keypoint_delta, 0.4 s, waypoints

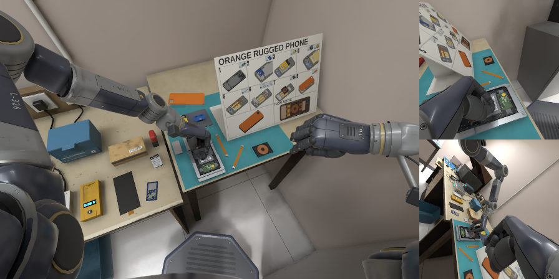R 204 382 226, -37 89 27, -88 -43 20, 0, tips 21 44 80, 17 48 124, 6 43 74, -10 40 66, -22 39 60. L -24 566 313, 15 90 -40, -90 -5 -43, 0, tips 14 -40 124, 17 -52 125, 6 -45 62, -10 -43 55, -22 -42 51. Base. Head 6 56. Camera 603, 0 83 56, 100 0 0

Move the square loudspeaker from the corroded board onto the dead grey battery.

R500500500t500500500i500500500m500499500r500500500l500500500 L499498500t501500499i500499499m500503504r500502504l501502503 B500500500 E499500
